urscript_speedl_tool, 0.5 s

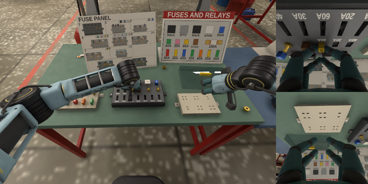R 305 407 342, -1 86 50, -100 0 -1, 21, tips 18 -19 131, 19 19 131, -19 18 131, -19 -19 131. L -34 481 426, 0 87 50, -100 1 -1, 7, tips 18 10 129, 19 -13 130, -19 -6 130, -19 3 130. Base. Head 0 52. Camera 541, 0 78 62, 100 0 0

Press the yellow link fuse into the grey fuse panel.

speedl(in_tool([-0.001, 0.000, 0.001, 0.00, 0.00, 0.00]), a=5) # right
rq_move(206) # right
set_thumb([0.000, 0.000, 0.000]) # right
set_index([0.000, 0.000, 0.000]) # right
set_middle([0.000, 0.000, 0.000]) # right
set_ring([0.000, 0.000, 0.000]) # right
speedl(in_tool([-0.009, 0.000, -0.013, 0.00, 0.00, 0.00]), a=5) # left
rq_move(255) # left
set_thumb([0.000, 0.000, 0.000]) # left
set_index([0.000, 0.000, 0.000]) # left
set_middle([0.000, 0.000, 0.000]) # left
set_ring([0.000, 0.000, 0.000]) # left
set_base([0.000, 0.000, 0.000])
set_head([0.00, 0.00])
